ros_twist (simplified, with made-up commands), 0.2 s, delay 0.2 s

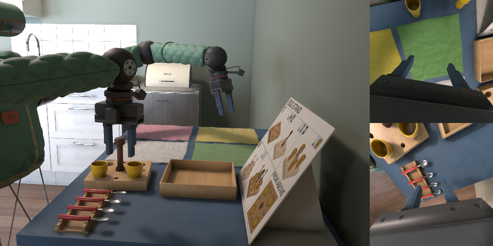R 642 -266 157, 0 0 -100, 100 -7 0, 49. L 850 293 170, 25 -9 -96, -31 -95 1, 84. Base. Camera 975 -1058 419, -20 95 -22, 98 21 2

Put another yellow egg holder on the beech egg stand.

right_twist: {linear: {x: -0.001, y: -0.053, z: -0.007}, angular: {x: 0.00, y: 0.00, z: -0.64}}
right_gripper: {position: 0.046}
left_twist: {linear: {x: 0.086, y: -0.057, z: -0.011}, angular: {x: 0.01, y: -0.11, z: -0.09}}
left_gripper: {position: 0.081}
cmd_vel: {linear: {x: 0.000, y: 0.000}, angular: {z: 0.00}}
